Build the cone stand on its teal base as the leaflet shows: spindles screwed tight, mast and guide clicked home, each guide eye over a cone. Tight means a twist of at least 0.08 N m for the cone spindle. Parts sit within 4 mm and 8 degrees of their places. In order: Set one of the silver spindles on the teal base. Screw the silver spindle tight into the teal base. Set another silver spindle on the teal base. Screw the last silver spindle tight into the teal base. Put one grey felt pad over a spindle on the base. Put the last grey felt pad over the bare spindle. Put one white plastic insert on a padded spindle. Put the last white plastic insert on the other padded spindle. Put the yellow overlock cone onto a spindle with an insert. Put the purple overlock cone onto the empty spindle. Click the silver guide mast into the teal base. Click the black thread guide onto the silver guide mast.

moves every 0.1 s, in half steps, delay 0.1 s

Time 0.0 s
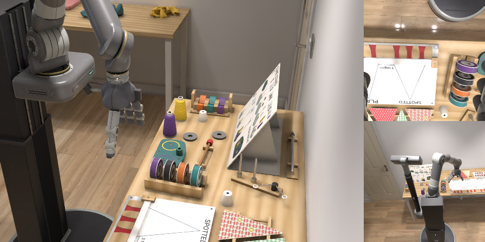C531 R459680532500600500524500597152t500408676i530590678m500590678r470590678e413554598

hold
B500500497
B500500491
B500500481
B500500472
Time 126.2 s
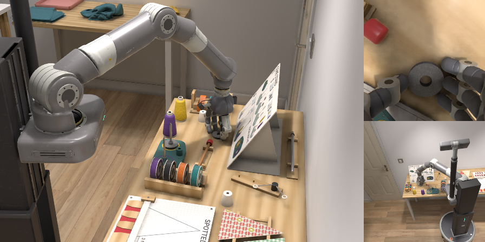C531 R544747644500600501466499594049t500465676i530532678m500537678r470532678e484615595

R498448500m500496500r500501500
R491428493500496500500
R480416483500494500500
R467414468500490500500
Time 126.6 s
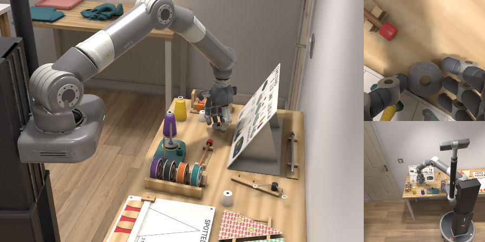C531 R542732642501600501464499593049t500465676i530533678m500537679r470533678e481602592

R454418458498486502500
R445428451498482502500
R438440444498480502500
R431452436498478502500
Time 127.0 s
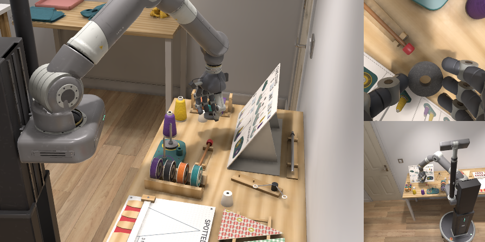C531 R528714630501600501450500587049t500465676i530533678m500537679r470533678e472583582

R427462434498476502500e452430456
R426470432498476502500
R424478431498476502500
R424486429498476502500
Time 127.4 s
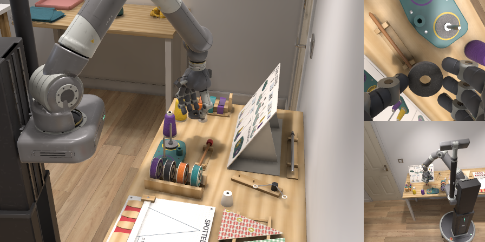C531 R514709617501600500437500577049t500465676i530533678m500537679r470533678e462568572

R422492429500474502500
R422500429500474502500
R426508432498476502500
R436516441498480500500
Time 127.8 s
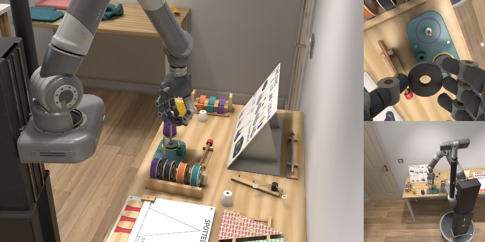C531 R495709600501600500422500562049t500465676i530533678m500537679r470533678e454560562

R450522456498484502500
R468524471498490502500
R484522483
R495512493
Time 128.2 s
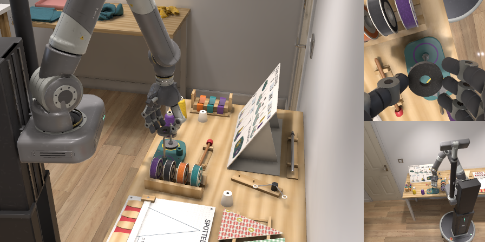C531 R489713594500600500418501557049t500465676i530533678m500537679r470533678e453559560

R498504498
R500500500
hold
R500506502
R500524502
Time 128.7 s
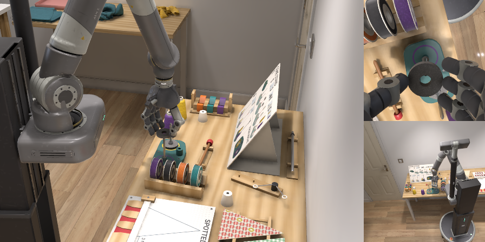C531 R489714594500600499418501557049t500465676i530533678m500537679r470533678e453559561

R502540502
R502552500
R500558500
R500564500
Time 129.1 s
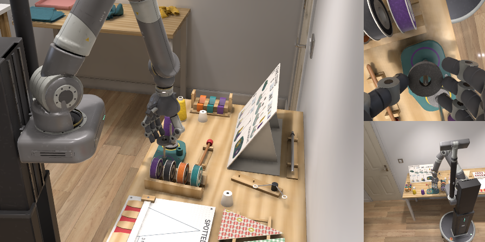C531 R489725594500600499418500557049t500465676i530533678m500537679r470533678e461566567

R500566500
R500554500
R498536500
R498516500
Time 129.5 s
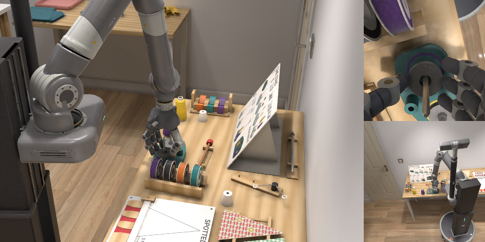C531 R489737594500600499418500557049t500465676i530533678m500537679r470533678e468574574

R500504500
hold
hold
R500502498
R498504498
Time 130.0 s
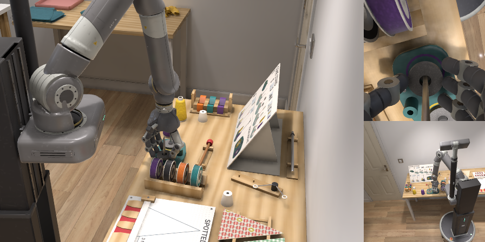C531 R489738594500600499418501557049t500465676i530533678m500537679r470533678e469574575

R498506500
R498506502
R500504500
R502502498
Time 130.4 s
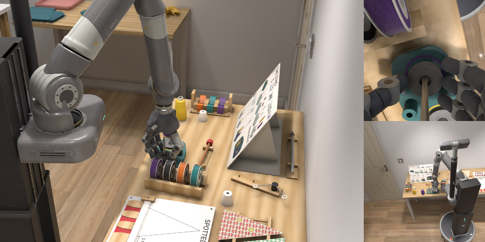C531 R489739594500600499418501557049t500465676i530533678m500537679r470533678e469575576

hold
R498502500
R498504500
R500506500
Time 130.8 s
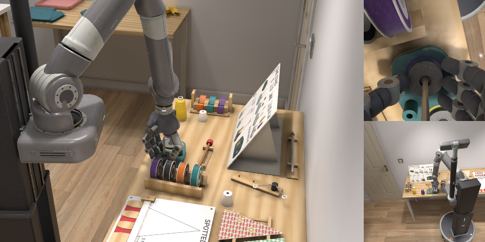C531 R489740594500600499418501557049t500465676i530533678m500537679r470533678e469576576

R502508500
R500510500
R500510500t500501500
R500508500m500498500
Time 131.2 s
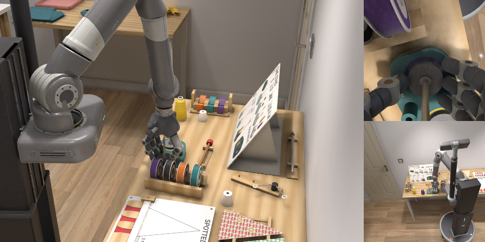C531 R489742594500600499418501557049t500465676i530533678m500537679r470533678e471577577

Rt500501500m500499500
Rt500499500i500501500m500501500r500501500
Rt500498500i500503500m500502500r500503500
Rt500496500i500504500m500504500r500504500
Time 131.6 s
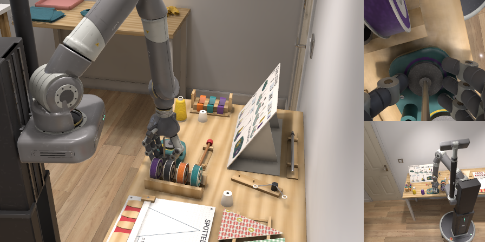C531 R489743594500600499418501557051t500464676i530534678m500538679r470534678e471578577

Rt500495500i500505500m500505500r500505500
Rt500491500i500509500m500507499r500509500
Rm500504499
hold
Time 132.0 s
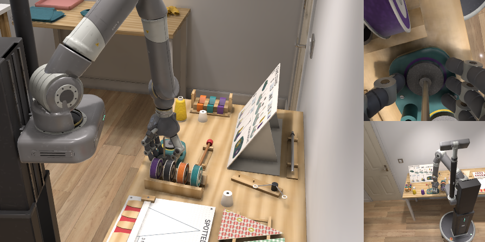C531 R489743594500600499418501557064t500457676i530542678m500544678r470542678e471578577

hold
hold
hold
R500472500e482478487
R500442500e464454470
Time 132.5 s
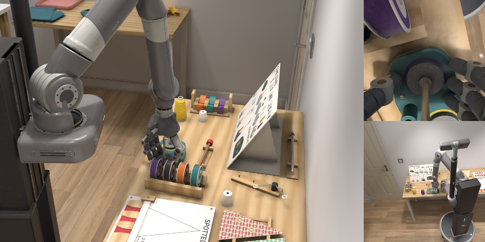C531 R489738594500600499418501557067t500454676i530544678m500544678r470544678e469576576

R500422500e456444457
R500416498t500504500i500496500m500496500r500496500e451444452
R500414500t500505500i500495500m500495500r500495500e447446449
R503414507500498502500t500505500e447452451
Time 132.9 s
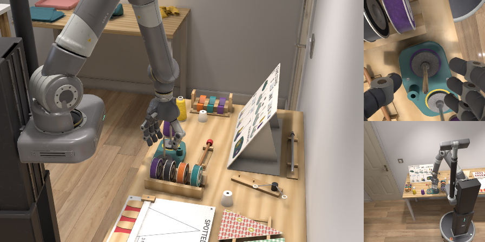C531 R489722594501600500418501557062t500457676i530541678m500542678r470541678e458563566

R511420522500496502500t500501500i500500501m500499500r500500501
R522430542502492502500t500504499i500498500m500498500r500498500
R534448566502488502500t500502500m500498500
R541464584499486504500t500504500
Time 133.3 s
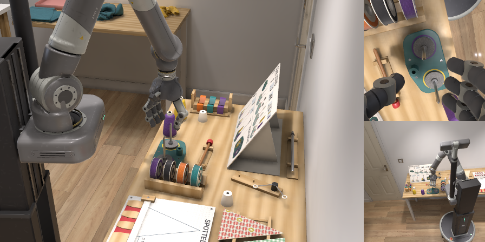C531 R494706605499600501414499551056t500460676i530539678m500539678r470539678e452558560

R546480592499486504500t500501500m500498500
R545492596502486502500m500499500
R546502594504484503500t500499500
R546508594504484503500e541546549
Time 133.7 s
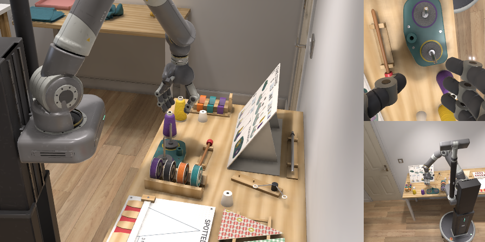C531 R503704624496600501409496542054t500461676i530538678m500538678r470538678e460566569

R546514594504484503500e540552553
R544518594502484502500
R544522592502484502500
R546526590504484501500
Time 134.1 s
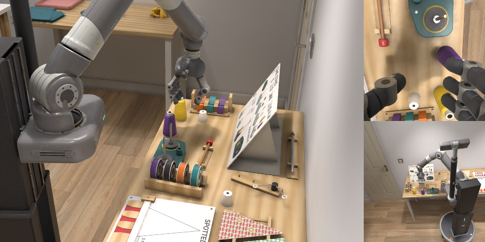C531 R513708645493600501405494530054t500461676i530538678m500538678r470538678e470580581

R544530590504484501500
R543534588502486502500
R541540586502486502500
R540544581504486501500
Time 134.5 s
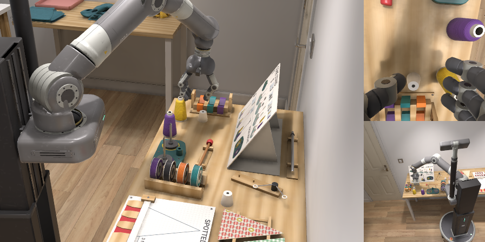C531 R522715665491600500402491519054t500461676i530538678m500538678r470538678e478600593

R534544568504490501500
R528544553502492500500
R519540533502494498500
R510532516
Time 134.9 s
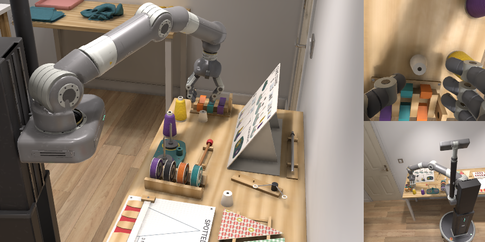C531 R528725677489599500401490512054t500461676i530538678m500538678r470538678e480622602

R503516507502498498500
hold
R502498500
hold
